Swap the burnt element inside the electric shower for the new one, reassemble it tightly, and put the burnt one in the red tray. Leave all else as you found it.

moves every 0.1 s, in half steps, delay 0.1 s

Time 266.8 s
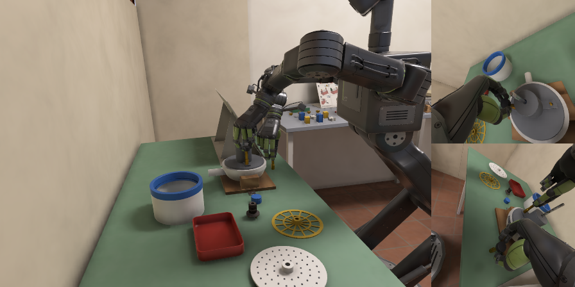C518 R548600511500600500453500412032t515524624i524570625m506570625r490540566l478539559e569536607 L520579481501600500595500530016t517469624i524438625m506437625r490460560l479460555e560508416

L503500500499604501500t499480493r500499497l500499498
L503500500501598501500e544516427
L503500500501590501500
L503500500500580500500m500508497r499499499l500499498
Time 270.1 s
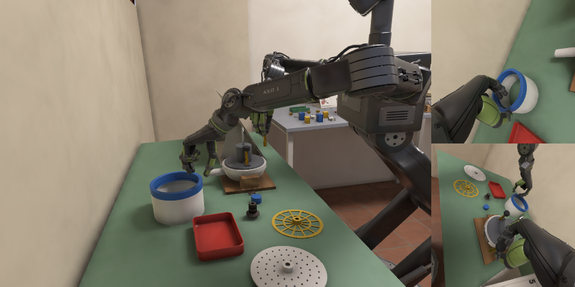C518 R537573509500600500434501425017t515530624i524562625m506561625r491541557l479540552e567520603 L481582439485597482589506454034t515478624i524429625m507428625r490460566l479461560e572517395

R454472491499512501500t502517495i498490497m499492497r499501499l500501499 L497510497
R456478491499512501500t502518494l500501499
R459480491500510500500r499501499
R461482493501510501500t502519494m500492496r500501499
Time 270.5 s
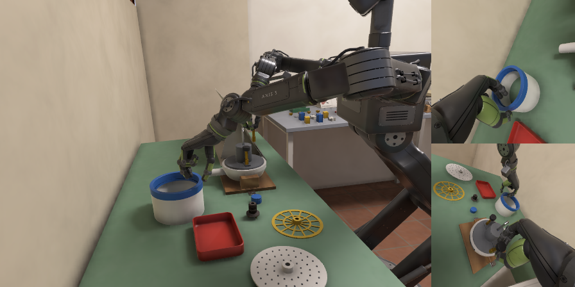C518 R527568506501600500428501431017t515530624i524562625m506561625r490542556l478542551e564518598 L480584439484597481589506455034t515478624i524429625m507428625r490460566l479461560e571517396

R463484493501512501500
R466490493499512501500i498489496m500491496r500501500
R472496496499510501500t502520494e492494483
R482506498500506500500i498488496 L503498503
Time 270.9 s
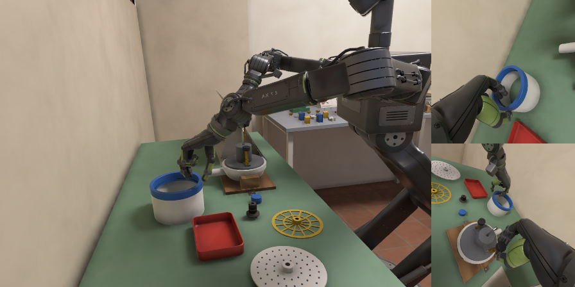C518 R519566504500600500422501437017t515530624i523562625m506561625r490543556l478542551e562517593 L480584439484597481589506455034t515478624i524429625m507428625r490460566l479461560e571517396

R490514501500504500500
R499518501499504501500
R501514501
R503510503
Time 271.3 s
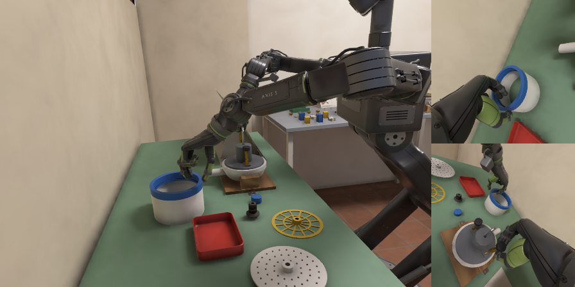C518 R517570504500600500421500439017t515530624i523562625m506561625r490543556l478542551e561518592 L480584439484597481589506455034t515478624i524429625m507428625r490460566l479461560e571517396

R501506501
hold
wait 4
R504496504 L503496503
hold
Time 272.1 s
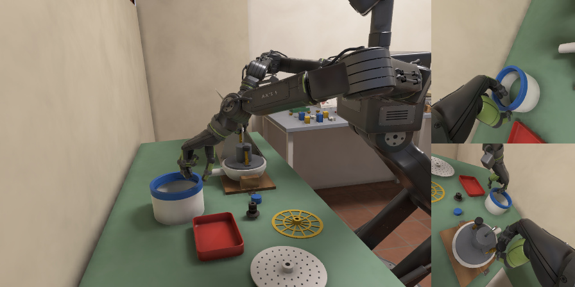C518 R517571504500600500421500439017t515530624i523562625m506561625r490543556l478542551e561519593 L480584439484597481589506455034t515478624i524429625m507428625r490460566l479461560e571517396

hold
hold
R503508503
R503518503
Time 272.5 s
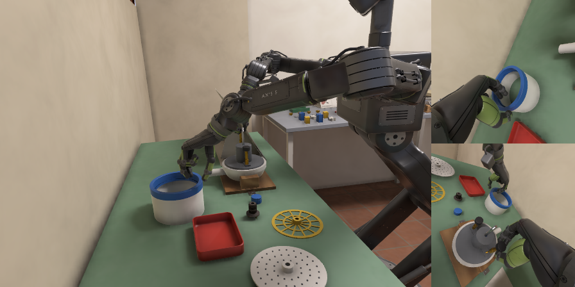C518 R517572504500600500421500439017t515530624i523562625m506561625r490543556l478542551e561519593 L480584439484597481589506455034t515478624i524429625m507428625r490460566l479461560e571517396

R503518503
R503514503
R504512502
R501510501500498500500
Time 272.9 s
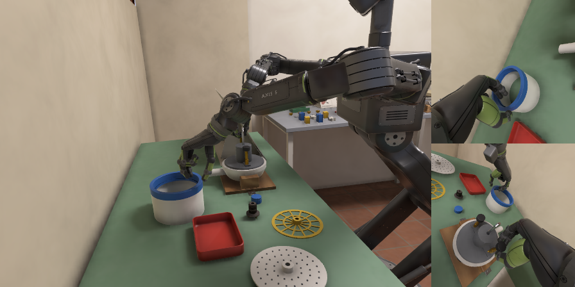C518 R518575504500600500421500439017t515530624i523562625m506561625r490543556l478542551e561522593 L480584439484597481589506455034t515478624i524429625m507428625r490460566l479461560e571517396

R501506501500484500500
R503502503500468500500
R503502503500456500500
R503502503500450500500
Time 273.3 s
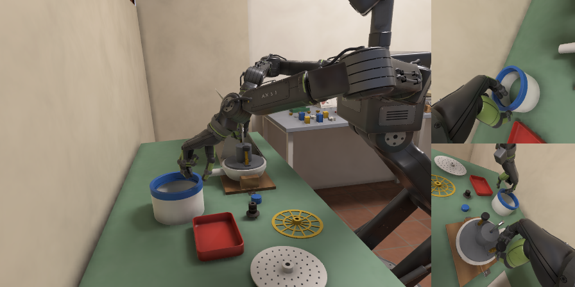C518 R518576504500600500435500424017t515530624i523562625m506561625r490543556l478542551e561524594 L480584439484597481589506455034t515478624i524429625m507428625r490460566l479461560e571517396

R503502503500446500500e500518503
R503504503500448500500
R501502501500468500500
hold
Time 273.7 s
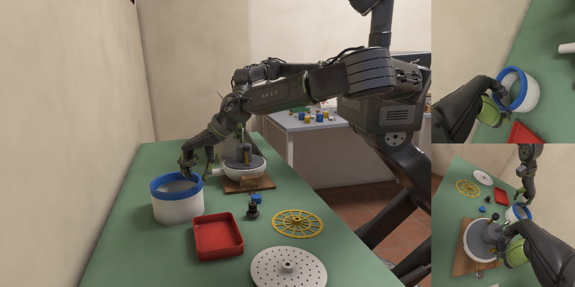C518 R517576504500600500464500407017t515530624i523562625m506561625r490543556l478542551e561528594 L480584439484597481589506455034t515478624i524429625m507428625r490460566l479461560e571517396

hold
hold
R504490502500504500500
R504480502500512500500
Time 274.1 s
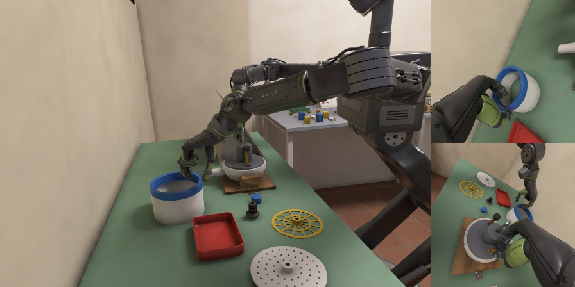C518 R518576504500600500464500407017t515530624i523562625m506561625r490543556l478542551e561527594 L480584439484597481589506455034t515478624i524429625m507428625r490460566l479461560e571517396

R501478501500536500500
R503484500500560500500
R503488500500568500500
R503490500500562500500e498464483
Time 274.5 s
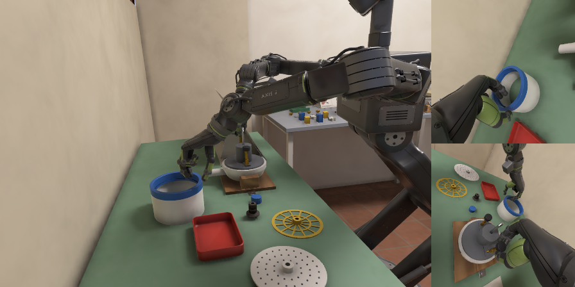C518 R518573504500600500432500427017t515530624i523562625m506561625r490543556l478542551e562520594 L480584439484597481589506455034t515478624i524429625m507428625r490460566l479461560e571517396

R503492500500538500500
hold
hold
hold
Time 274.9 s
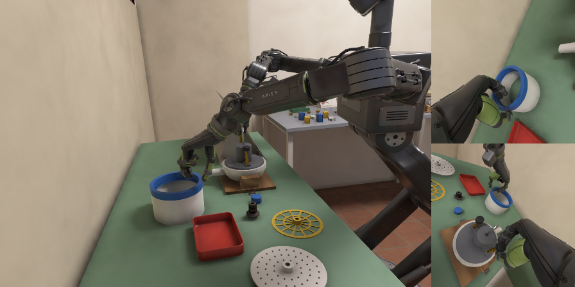C518 R517572504500600500421500439017t515530624i523562625m506561625r490543556l478542551e561517592 L480584439484597481589506455034t515478624i524429625m507428625r490460566l479461560e571517396

R499504501499500501500
R496510498496500501500
R497512500
R500508503
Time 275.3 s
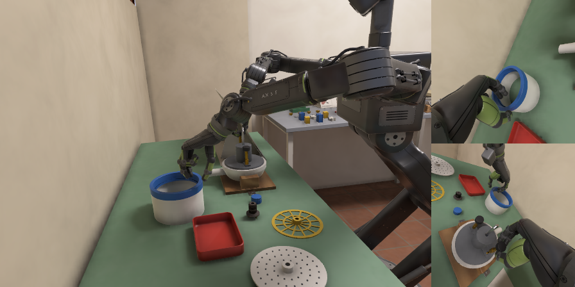C518 R517574504500600499421499439017t515530624i523562625m506561625r490543556l478542551e561519592 L480584439484597481589506455034t515478624i524429625m507428625r490460566l479461560e571517396

R501508501
R501508501500498500500
R503506503500484500500
R503502503499468501500
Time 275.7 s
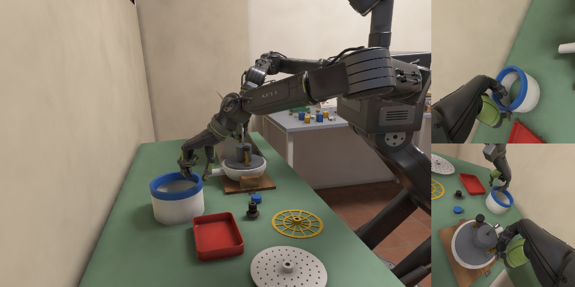C518 R517576504500600499424499435017t515530624i523562625m506561625r490543556l478542551e561521593 L480584439484597481589506455034t515478624i524429625m507428625r490460566l479461560e571517396

R501500501499456501500
R503500503500450500500
R503500503500446500500
R503502503500448500500
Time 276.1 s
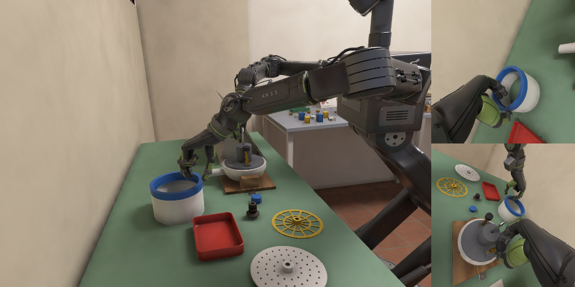C518 R517576504500600498452499412017t515530624i523562625m506561625r490543556l478542551e561525594 L480584439484597481589506455034t515478624i524429625m507428625r490460566l479461560e571517396

R501502501500468500500e495512491
hold
hold
Rt501521493m500492497
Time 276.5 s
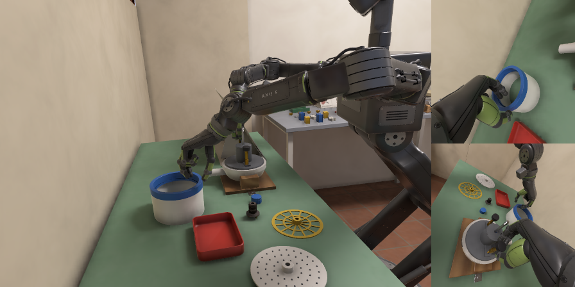C518 R517576504501600498465499406017t515530624i523562625m506561625r490543556l478542551e561527594 L480584439484597481589506455034t515478624i524429625m507428625r490460566l479461560e571517396

R503498503
R503488503501504501500
R503478503501512501500
R501478501500536500500
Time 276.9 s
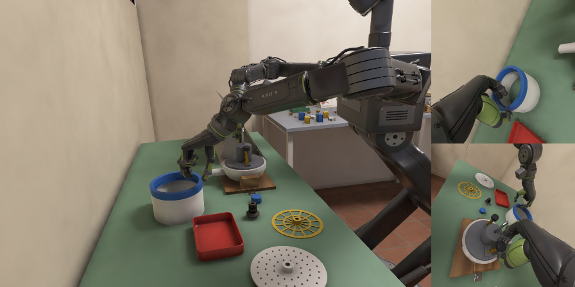C518 R516574504501600499461499408017t515530624i523562625m506562625r490543556l478542551e561525594 L480584439484597481589506455034t515478624i524429625m507428625r490460566l479461560e571517396

R503484500500558500500
R503486500499568501500
R503490500499562501500
R503494500499538501500
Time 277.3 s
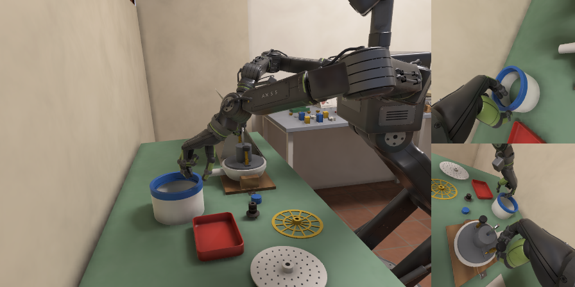C518 R516572504499600498425499434017t515530624i523562625m506562625r490543556l478542551e562517593 L481584439484597481589506455034t515478624i524429625m507428625r490460566l479461560e571517396

R501496501500514500500
hold
hold
R504506502
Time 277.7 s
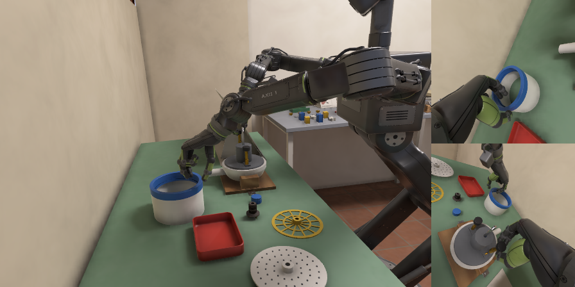C518 R516572504499600499421499439017t515530624i523562625m506562625r490543556l478542551e562516592 L480584439484597481589506455034t515478624i524429625m507428625r490460566l479461560e571517396

R504512502
R503514503
R503510503
R503508503t503521493
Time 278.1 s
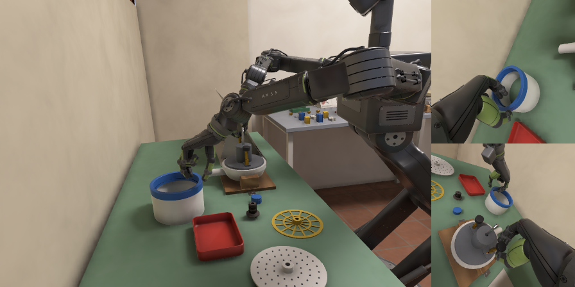C518 R516575504500600499421499439017t515530624i523562625m506562625r490543556l478542551e561518592 L480584439484597481589506455034t515478624i524429625m507428625r490460566l479461560e571517396

R503508503500498500500
R501506501500484500500
R501504501500470500500
R503500503500458500500e501512507
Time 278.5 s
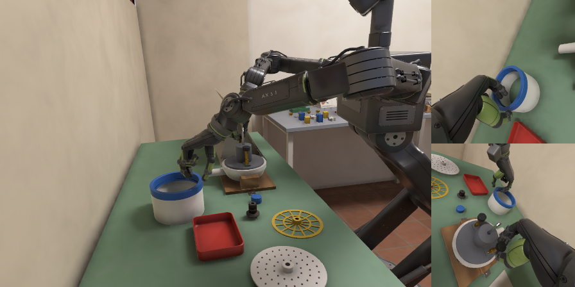C518 R517577504500600499428499430017t515530624i523562625m506562625r490543556l478542551e561520593 L480584439484597481589506455034t515478624i524429625m507428625r490460566l479461560e571517396

R503500503499448501500
R500500503499444501500
R501500501500448500500
R503498500500468500500
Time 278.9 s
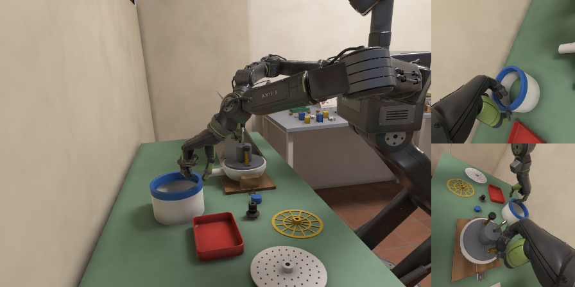C518 R516577504501600499461499408017t515530624i523562625m506562625r490543556l478542551e561525594 L480584439484597481589506455034t515478624i524429625m507428625r490460566l479461560e571517396

hold
hold
hold
R501504504
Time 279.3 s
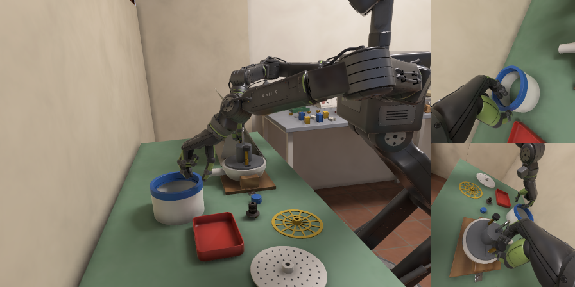C518 R517577504501600499465499406017t515530624i523562625m506562625r490543556l478542551e561526594 L480584439484597481589506455034t515478624i524429625m507428625r490460566l479461560e571517396

R501510504
R503510503
R501508501
hold
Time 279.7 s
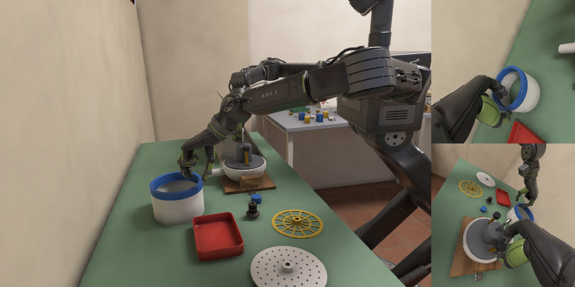C518 R516579504501600498465499406017t515530624i523562625m506561625r490543556l478542551e561527594 L480584439484597481589506455034t515478624i524429625m507428625r490460566l479461560e571517396

hold
hold
R503502500503528500500e501474499
R501502501504558502500t504521493i499490497
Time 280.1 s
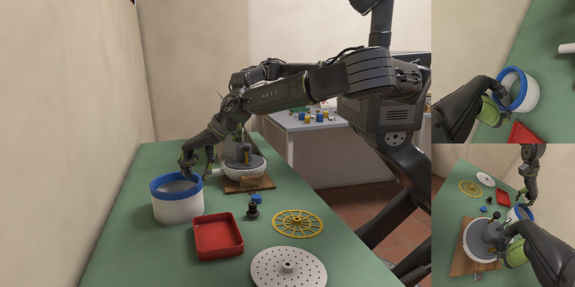C518 R516579504501600499457499410017t515529624i523561625m506561625r490543556l478542551e561525594 L480584439484597481589506455034t515478624i524429625m507428625r490460566l479461560e571517396

R504500502503570500500e499470490
R501502504501572499500e493502487
R501502504500576500500
R501500504500586500500t500522493m500494498
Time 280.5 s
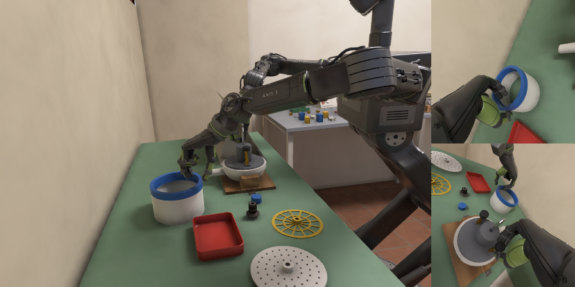C518 R517579504500600500417500445016t517529624i524562625m506559624r490543556l478542551e560522592 L480584439484597481589506455034t515478624i524429625m507428625r490460566l479461560e571517396

R503500503500596500500
R504500504503600500500
R503502506503602500500
R503502506501604499500e479500407
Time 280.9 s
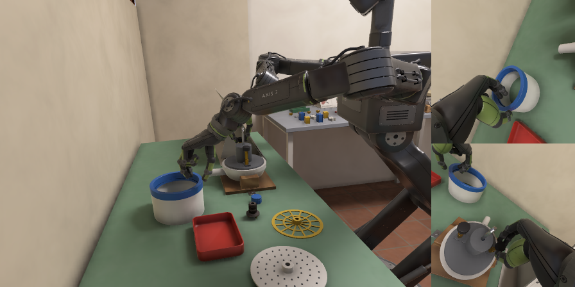C518 R517579505500600500401500515017t515529624i524562625m506560625r490543556l478542551e555521577 L480584439484597481589506455034t515478624i524429625m507428625r490460566l479461560e571517396

R504502504501604499500
R504502504501602499500e491496402
R504502504501594499500e500480415
R504502504501556499500
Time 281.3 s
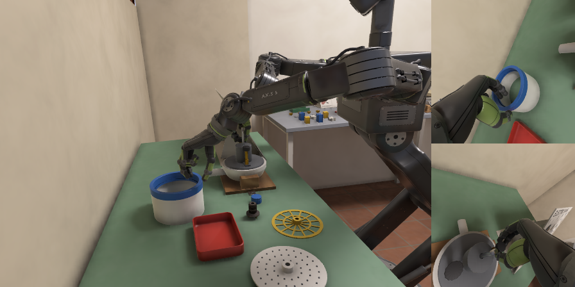C518 R517579505500600500438500579017t515529624i524561625m506560625r490543556l478542551e554519558 L480584439484597481589506455034t515478624i524429625m507428625r490460566l479461560e571517396

hold
Rt505522493
hold
R504500504t504516495i498493498m500495498
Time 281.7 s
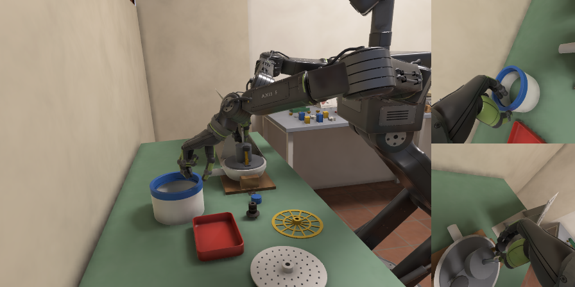C518 R517579505500600500444500583016t514529624i524561625m506560625r490543556l478542551e554519556 L480584439484597481589506455034t515478624i524429625m507428625r490460566l479461560e571517396

R503496503t501505499i499498499m500499499
R500492500500492500500t500499500i500501500m500501500
R500490500500474500500t500497500i500503500m500503500
R501488501500452500500t500495500i500506500m500506500
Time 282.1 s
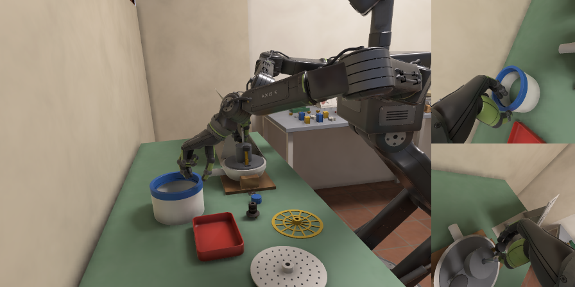C518 R517579504500600501437499578021t514527625i524563625m506562625r490543556l478542551e554518557 L480584439484597481589506455034t515478624i524429625m507428625r490460566l479461560e571517396

R504490502500428500500t501494500i500508500m500510500r500498504l500499501e506480560
R504494502499408499500i500506500m500507500r500499504l500498505e510482578
R503496503500400500500t501499500r500498507l500498504
R501496501500400500500l501499506
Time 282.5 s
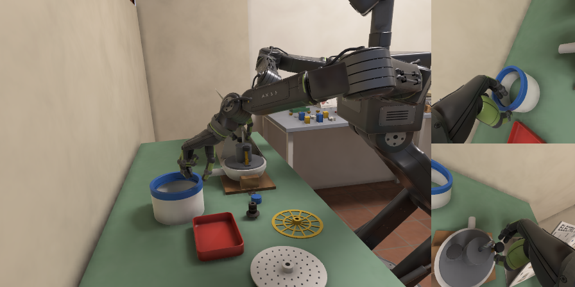C518 R517578504500600501403500525034t514521625i524570625m506570625r490541561l478540554e556514573 L480584439484597481589506455034t515478624i524429625m507428625r490460566l479461560e571517396

R501498501500400500500i499500500r500499505e521508587
R501496501499408501500t500501500r500500502l501500504
R501496501497446500500r500500502l500500502
R501498501497482500500
